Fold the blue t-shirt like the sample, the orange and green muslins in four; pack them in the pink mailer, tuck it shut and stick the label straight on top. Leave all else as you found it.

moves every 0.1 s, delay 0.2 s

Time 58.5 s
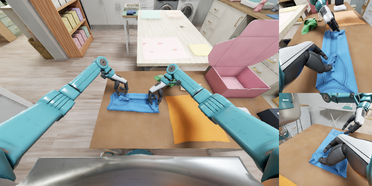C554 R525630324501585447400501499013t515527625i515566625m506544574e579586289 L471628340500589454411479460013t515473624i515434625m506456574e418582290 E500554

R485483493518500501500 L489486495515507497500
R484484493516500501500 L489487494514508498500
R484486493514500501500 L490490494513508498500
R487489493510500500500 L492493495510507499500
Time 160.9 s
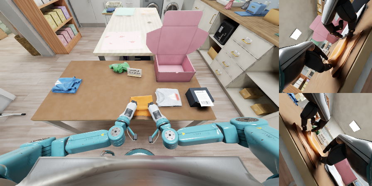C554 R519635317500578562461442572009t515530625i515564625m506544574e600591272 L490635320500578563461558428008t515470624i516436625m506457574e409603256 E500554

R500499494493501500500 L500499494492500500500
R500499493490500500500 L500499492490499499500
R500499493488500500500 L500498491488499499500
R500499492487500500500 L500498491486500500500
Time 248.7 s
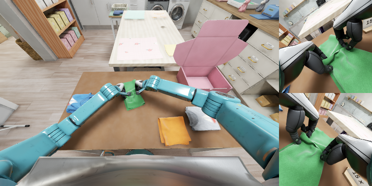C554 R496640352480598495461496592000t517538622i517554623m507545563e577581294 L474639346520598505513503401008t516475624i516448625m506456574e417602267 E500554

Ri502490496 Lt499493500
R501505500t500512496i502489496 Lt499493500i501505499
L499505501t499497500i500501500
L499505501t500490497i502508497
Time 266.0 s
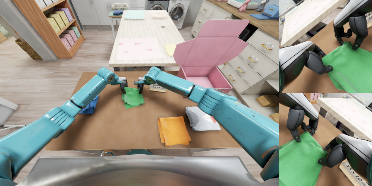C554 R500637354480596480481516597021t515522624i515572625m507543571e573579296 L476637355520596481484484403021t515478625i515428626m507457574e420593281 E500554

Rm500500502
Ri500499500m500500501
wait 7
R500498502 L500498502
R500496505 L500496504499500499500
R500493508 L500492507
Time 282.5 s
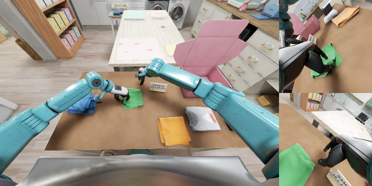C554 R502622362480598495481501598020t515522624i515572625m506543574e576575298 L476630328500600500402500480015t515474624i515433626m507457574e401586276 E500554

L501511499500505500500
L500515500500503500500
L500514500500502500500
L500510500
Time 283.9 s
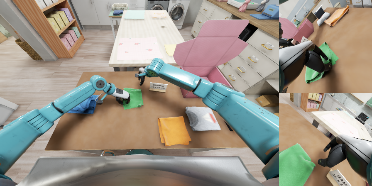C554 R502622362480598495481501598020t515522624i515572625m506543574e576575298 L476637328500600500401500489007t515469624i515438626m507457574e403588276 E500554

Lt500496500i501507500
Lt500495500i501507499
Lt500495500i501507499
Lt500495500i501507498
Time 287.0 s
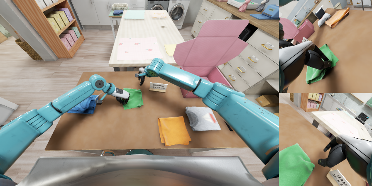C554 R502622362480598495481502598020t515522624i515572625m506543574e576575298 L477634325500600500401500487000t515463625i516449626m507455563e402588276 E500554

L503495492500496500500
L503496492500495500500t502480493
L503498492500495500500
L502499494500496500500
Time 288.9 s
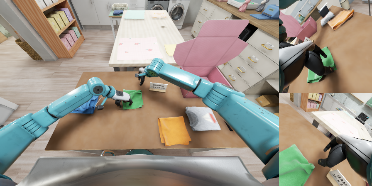C554 R502622362480598495481501598020t515522624i515572625m506543574e576575298 L478632321500600500403500477029t515484624i515423625m507457571e400589272 E500554

hold
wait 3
L500499499
hold
L499498500
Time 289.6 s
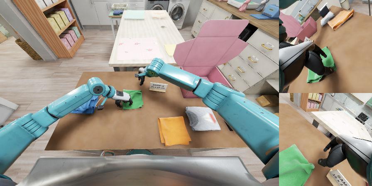C554 R502622362480598495481502598020t515522624i515572625m506543574e576575298 L478632320500600500403500477028t515483624i515423625m507456575e400588272 E500554

hold
L500497501500499500500
L499494502500495500500
L498491503500491499500
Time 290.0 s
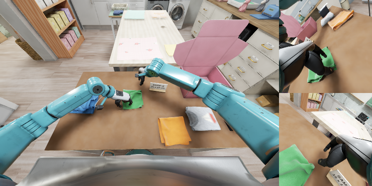C554 R502622362480598495481502598020t515522624i515572625m506543574e576575298 L478631320500600500403500477028t515483624i515423625m507456575e399588272 E500554

L497488504500487498500
L497486506500484498500
L496487508500483498500
L496489509500483497500
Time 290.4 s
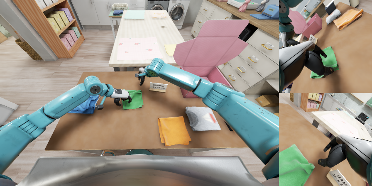C554 R502622362480598495481501598020t515522624i515572625m506543574e576575298 L477626323502600500410502457028t515483624i515423625m507456575e398588271 E500554

L496491508499483497500
L497493509499484498500
L497495510499485498500
L497495512499486497500
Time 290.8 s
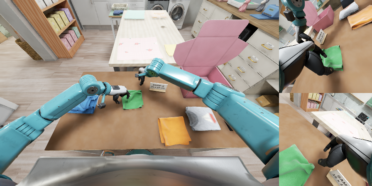C554 R502622362480598495481501598020t515522624i515572625m506543574e576575298 L476622327506600500423505436028t515483624i515423625m507456575e397589269 E500554

L497496513499486497500
L496496514499485498500
L497497514499485498500
L497497515499485497500e505502503
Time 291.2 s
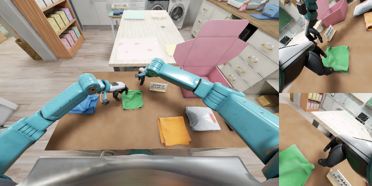C554 R502622362480598495481501598020t515522624i515572625m506543574e576575298 L474620332510599500439506421028t515483624i515423625m507456575e399591269 E500554

L497498515499487497500
L497499514499489498500
L498499511499491499500
L499499507499493499500
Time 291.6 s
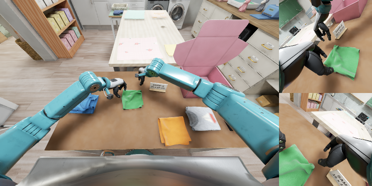C554 R502622362480598495481502598020t515522624i515572625m506543574e576575298 L473620337514599500453506412028t515483624i515423625m507456575e402592270 E500554

L499500504
hold
hold
hold
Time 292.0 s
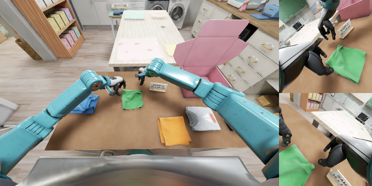C554 R502622362480598495481501598020t515522624i515572625m506543574e576575298 L473619340515599500458506409028t515483624i515423625m507456575e403592271 E500554

R500501497t500496500i500504500 L500502501500498500500t500497500i500502500
R500502494501500500500 L501504504500496499500t501493499i501506499m500500498
R500504489 L501507506499494499500t500498500i500502500m499500500
R500506486502501500500 L501509508499492498500t500501500i500499500
R499508484 L501512509499490498500m500500501
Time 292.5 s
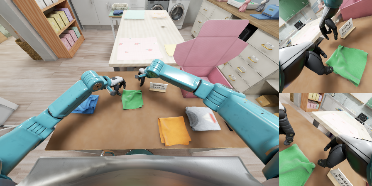C554 R502622360480598496481500598026t515519624i515575625m506543574e578576297 L473621341515599500463506407022t516479624i516427625m506456574e404593271 E500554

R499510484502501500500 L501513510499490498500
R499512484 L501515510498490498500
R499513485501501500500 L500515510498491499500
R499514487 L500514508499493499500
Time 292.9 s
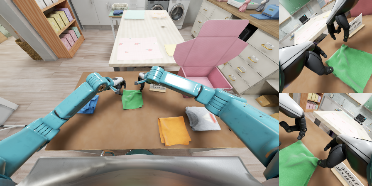C554 R501627352480598499483498598026t515518624i515575625m506543574e580580293 L474627346519598500479504402026t515481624i515424625m506456574e409596270 E500554

R500513489501501499500 L500512506500494499500
R500510492 L501510505500496499500
R500507495 L500507503500498500500
R500505498 L500504501500499500500
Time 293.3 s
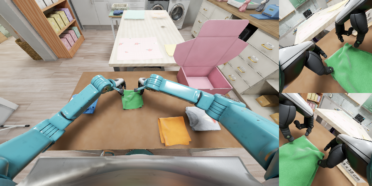C554 R501632348481598500484497599026t515518624i515575625m506543574e581584291 L474632348520598501486504401026t515481624i515424625m506456574e412598270 E500554

hold
hold
hold
R499502500 L501502501
R499504500 L501504501
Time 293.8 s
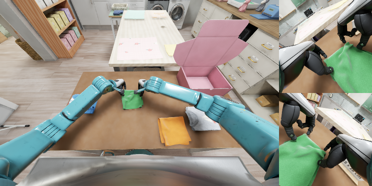C554 R501633348481598500484497599026t515518624i515575625m506543574e581584290 L474633348520598501487504401026t515481624i515424625m506456574e413598270 E500554

R499506499500500501500 L501506500
R499505499 L501506500
R499505499 L501506500
R499506499 L501505500
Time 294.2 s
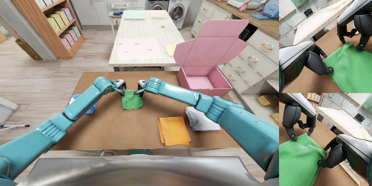C554 R501635348480598500484497599026t515518624i515575625m506543574e580585290 L474635349520598501487504401026t515481624i515424625m506456574e413599270 E500554

R499506499 L501505500499500500500
R499505500500501500500 L501505500
R499503500
L500502500
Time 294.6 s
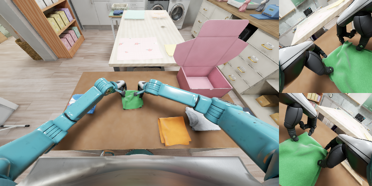C554 R500637347480598500484497599026t515518624i515575625m506543574e579586289 L475637349520598500487503401026t515481624i515424625m506456574e414599269 E500554

hold
L500500500
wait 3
L500499501
hold
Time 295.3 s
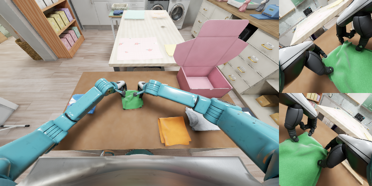C554 R500637347480598500485497599026t515518624i515575625m506543574e579587289 L475637349520598500486503401026t515481624i515424625m506456574e414599269 E500554

hold
hold
R500502500 L500502500
R499505500 L501505500
R498507500 L501507500
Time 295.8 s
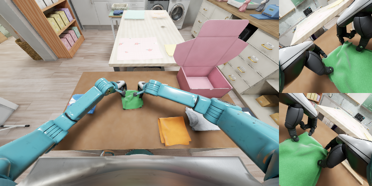C554 R500638347480598500485497599026t515518624i515575625m506543574e579587289 L475637349520598500487503401026t515481624i515424625m506456574e414599269 E500554

R499507500 L501505500
R500506500 L501503500
R500506499 L500503500
R500505499t501501500
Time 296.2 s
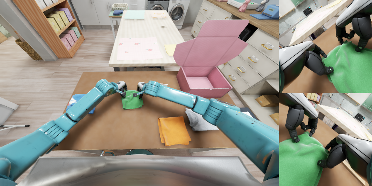C554 R500639348480598500484497599027t515518624i515576625m506543574e578587289 L475639349520598500487503401026t515481624i515424625m506456574e415600269 E500554

L500503500
R500504500
R500503500500500500500
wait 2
R500504499t501505500i500496500 Lt500495500i500504500
R500504498t500505500 L500503498
R501504497i499496500 L500503497i500504500
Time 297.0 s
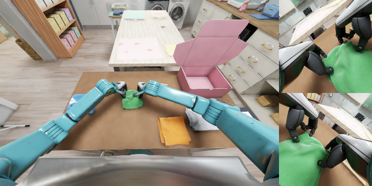C554 R500639348480598500484497599026t515518624i515575625m506543574e578587289 L475639349520598500486502401026t515481624i515425625m506456574e415600269 E500554

R501504496t500504500i500496500 L499503497t500496500i500504500
R501504496t500504500i500495500 L499503497t500497500i500504500
R501504497t500503500i500495500 L499503497t500497500i500504500
R501504497t500503500i500495500 L499503496t500497500i500505500
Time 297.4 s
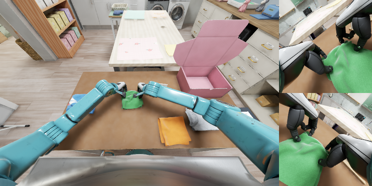C554 R500639346480598500484497599018t515524624i515571625m506543574e579588288 L475639348520598500486503401019t515476624i515429625m506456574e414600269 E500554

R501504496t500503500i500495500 L499503496t500497500i500505500
R501504496i500494500 L499503497i500505500
R501504496t500502501i500494500 L499504497t500498501i500506500
R501504496t500502501i500494500 L499504496t500498501i500506500
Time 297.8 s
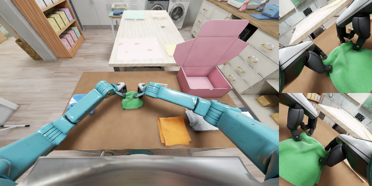C554 R500639345480598500484497599011t515528624i515565626m506543574e580588287 L475639346520598500486503401012t515472624i515434626m506456574e414600267 E500554

R501504496t500502501i501493500 L499503496t499498501i500507500
R501504496t500503500i501492499 L499504496t500497500i501507499
R501505496t500503500i501492499 L499504496t500497500i501508499
R501505496t500504500i501492499 L499504496t500496500i501508499
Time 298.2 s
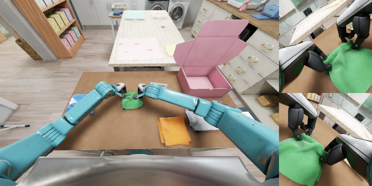C554 R500639344479598500484496599004t516533624i516560626m506543574e580589287 L475639345520598500486503401005t516467624i516439626m506456574e413601266 E500554

Ri500497499
Rt499504500 Lt499497500i500502499
Rt499505500 Lt499496500
Lt499495500
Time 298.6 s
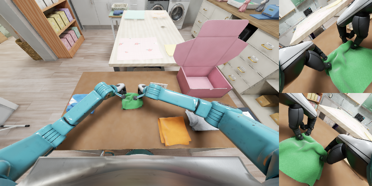C554 R500639343479598500484496599001t516535625i516559626m506543575e581589287 L475639345520598501486503401001t516465624i516442626m506456574e413601266 E500554

Rt499502500 L499503499
Rt500507497i501491497m500500499 Lt500494500i500502500
R501505500t501513495i502484495m500500497 L499504500t500494500
Rt501518493i503480493
R501504499i503482493m500500497 Lt500490497i501510497m500500499
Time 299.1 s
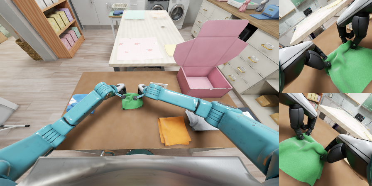C554 R500639343479598500484496599000t516538624i516557625m506543574e581589287 L475639344520598500486503401000t516462626i516441626m506456574e413601266 E500554

Rm500500497 Lt501483494i503517495m500500497
Rm500500497 Lt501479491i504521492
Rm500500497 Lm500500497
Rm500500497 Lm500500497
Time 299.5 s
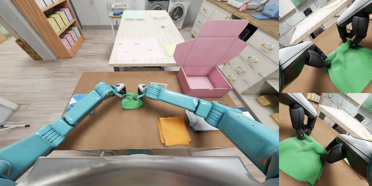C554 R500639343479598501484496599000t515538624i516555625m506543570e581589287 L475639344520598500486503401000t517458625i516444626m506456573e413601266 E500554

Rm500500497 Lm500500497
Rm500500497 Lm500500497
Rm500500497 Lm500500497
Rm500500497 Lm500500497
R501502498m500501498 L500502499500500501500m500500497
